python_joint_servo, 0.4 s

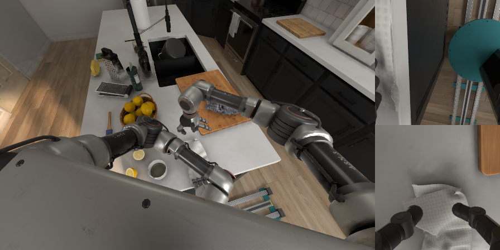R joints 68 -2 -88 71 -112 85 -48, 480 104 112, 0 0 -100, 51 -86 0, 33, tips 0 -26 145, 23 103 129, 0 24 147, -23 103 129. L joints 48 2 -106 107 -141 97 -39, 217 -27 3, 16 9 -98, -86 -48 -18, 126, tips 0 75 145, 23 -74 147, 0 -74 146, -23 -74 147. Torso joints 919. Base. Head 15 56. Camera 118 18 722, 54 14 -83, 26 -97 0
right.servo_j([1.183, -0.026, -1.528, 1.232, -1.957, 1.489, -0.839])
right.gripper.move(0.033)
right.move_thumb(0.000, -0.026, 0.145)
right.move_index(0.023, 0.103, 0.129)
right.move_middle(0.000, 0.024, 0.147)
right.move_ring(-0.023, 0.103, 0.129)
left.servo_j([0.843, 0.029, -1.851, 1.870, -2.463, 1.698, -0.682])
left.gripper.move(0.126)
left.move_thumb(0.000, 0.075, 0.145)
left.move_index(0.023, -0.074, 0.147)
left.move_middle(0.000, -0.074, 0.146)
left.move_ring(-0.023, -0.074, 0.147)
torso.move(0.919)
base.move(0.000, 0.000, 0.000)
head.move(0.260, 0.979)

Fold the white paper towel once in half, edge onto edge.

right.servo_j([1.151, -0.080, -1.551, 1.173, -1.948, 1.509, -0.835])
right.gripper.move(0.021)
right.move_thumb(0.000, -0.021, 0.145)
right.move_middle(0.000, 0.017, 0.147)
left.servo_j([0.843, 0.040, -1.847, 1.866, -2.455, 1.677, -0.694])
left.move_thumb(0.000, 0.076, 0.145)
left.move_index(0.023, -0.071, 0.148)
left.move_middle(0.000, -0.072, 0.147)
left.move_ring(-0.023, -0.071, 0.148)
